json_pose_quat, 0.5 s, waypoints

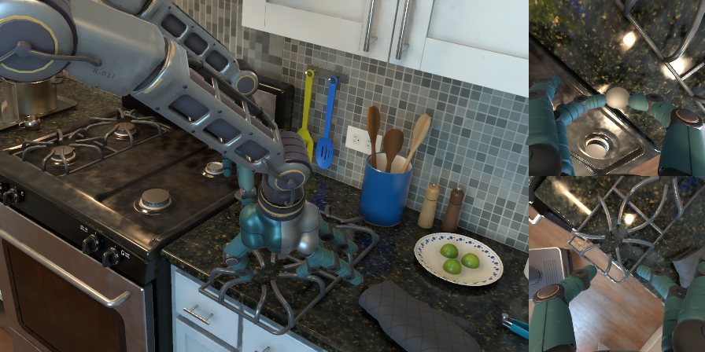R 847 75 129, 8 36 -93, 100 -8 5, 89, tips 0 -60 232, 37 164 207, 0 58 235, -37 164 207. L 836 493 64, 8 7 -99, -1 -100 -7, 43, tips 0 38 209, 37 -129 230, 0 -34 212, -37 -129 230. Camera 639 -855 877, 16 86 -48, 99 -15 6
{"right": {"position": [0.847, 0.075, 0.129], "rotation": [0.107, -0.719, -0.670, -0.154], "gripper": 0.089, "thumb": [0.000, -0.060, 0.232], "index": [0.037, 0.164, 0.207], "middle": [0.000, 0.058, 0.235], "ring": [-0.037, 0.164, 0.207]}, "left": {"position": [0.836, 0.493, 0.064], "rotation": [0.034, -0.999, 0.004, -0.040], "gripper": 0.043, "thumb": [0.000, 0.038, 0.209], "index": [0.037, -0.129, 0.230], "middle": [0.000, -0.034, 0.212], "ring": [-0.037, -0.129, 0.230]}}

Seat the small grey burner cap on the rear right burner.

{"right": {"gripper": 0.090, "index": [0.037, 0.163, 0.207], "ring": [-0.037, 0.163, 0.207]}, "left": {"position": [0.817, 0.556, 0.065], "rotation": [0.057, -0.982, -0.175, -0.046], "gripper": 0.028, "thumb": [0.000, 0.030, 0.206], "index": [0.037, -0.125, 0.232], "middle": [0.000, -0.020, 0.206], "ring": [-0.037, -0.125, 0.232]}}
